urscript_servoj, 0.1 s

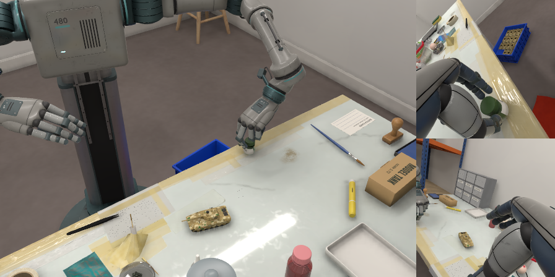R joints 142 57 34 112 12 -32 -47, 512 -73 999, -6 59 -81, 66 63 41, 93, tips 15 -10 122, 21 103 119, 4 105 123, -13 105 119, -28 101 98. L joints 93 90 73 94 -31 -77 -59, 447 397 795, 0 -1 -100, -32 95 -1, 36, tips 16 -22 122, 23 -73 124, 6 -73 123, -8 -29 71, -17 -31 64. Torso joints 720. Camera 1303 -7 1565, -74 24 -63, 32 95 -1
servoj([2.4836, 0.9927, 0.5853, 1.9573, 0.2147, -0.5660, -0.8278]) # right
rq_move(0) # right
set_thumb([0.015, -0.010, 0.122]) # right
set_index([0.021, 0.103, 0.119]) # right
set_middle([0.004, 0.105, 0.123]) # right
set_ring([-0.013, 0.105, 0.119]) # right
set_little([-0.028, 0.101, 0.098]) # right
servoj([1.6233, 1.5722, 1.2777, 1.6402, -0.5384, -1.3461, -1.0220]) # left
rq_move(156) # left
set_thumb([0.016, -0.022, 0.122]) # left
set_index([0.023, -0.073, 0.124]) # left
set_middle([0.006, -0.073, 0.123]) # left
set_ring([-0.008, -0.029, 0.071]) # left
set_little([-0.017, -0.031, 0.064]) # left
set_torso([0.720])

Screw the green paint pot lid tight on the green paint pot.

servoj([2.4827, 0.9929, 0.5854, 1.9575, 0.2145, -0.5655, -0.8284]) # right
servoj([1.6231, 1.5734, 1.2770, 1.6430, -0.5395, -1.3446, -1.0219]) # left
rq_move(163) # left
set_thumb([0.015, -0.025, 0.122]) # left
set_index([0.023, -0.069, 0.122]) # left
set_middle([0.006, -0.071, 0.123]) # left
set_ring([-0.009, -0.031, 0.077]) # left
set_little([-0.017, -0.031, 0.068]) # left
